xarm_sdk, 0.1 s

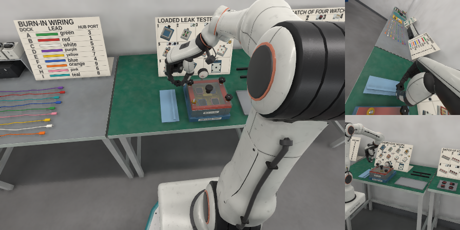R 566 66 157, 1 1 -100, 38 92 1, 10, tips 22 45 176, 22 89 178, 9 64 89, -14 60 80, -31 59 73. Base. Head -6 54. Camera 14 149 673, 59 -6 -81, -10 -99 0
arm.set_servo_cartesian([566.5, 66.3, 157.2, 179.2, 0.4, 157.4])
arm.set_gripper_position(63)
arm.move_thumb(21.7, 45.2, 176.2)
arm.move_index(21.6, 89.0, 178.3)
arm.move_middle(9.4, 64.3, 89.0)
arm.move_ring(-14.1, 60.2, 80.0)
arm.move_little(-31.0, 59.1, 72.6)
base.move(0.0, 0.0, 0.0)
head.move(-6.0, 53.9)

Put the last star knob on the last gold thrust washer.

arm.set_servo_cartesian([523.8, 31.7, 163.7, 179.9, -0.4, 161.4])
arm.set_gripper_position(0)
arm.move_thumb(22.6, 57.2, 173.3)
arm.move_index(23.1, 77.3, 175.2)
arm.move_middle(9.3, 64.4, 88.9)
arm.move_ring(-14.8, 59.9, 80.4)
arm.move_little(-30.2, 58.7, 73.1)
base.move(0.0, 0.1, 0.0)
head.move(-6.1, 53.9)
